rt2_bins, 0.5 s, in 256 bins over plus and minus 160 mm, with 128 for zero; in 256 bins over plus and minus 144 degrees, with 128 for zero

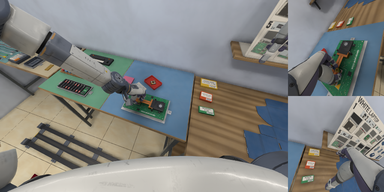R 410 -450 367, 0 0 -100, 62 -79 0, 96, tips 15 -12 123, 21 106 124, 4 106 125, -13 107 122, -28 104 102. L 455 -7 61, 0 0 -100, -45 89 0, 10, tips 15 -29 124, 15 -65 126, 7 -44 74, -10 -40 66, -22 -39 59. Base. Head -5 54. Camera 123 -7 564, 59 -5 -81, -9 -100 0

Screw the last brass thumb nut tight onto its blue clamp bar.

0 128 128 128 128 128 128 0 128 128 128 128 128 128 128 128 128 128 128 128 128 128 128 129 127 129 128 128 149 227 128 128 128 128 128 128 128 128 128 128 128 128 128 128 128 128 128 128 128 128
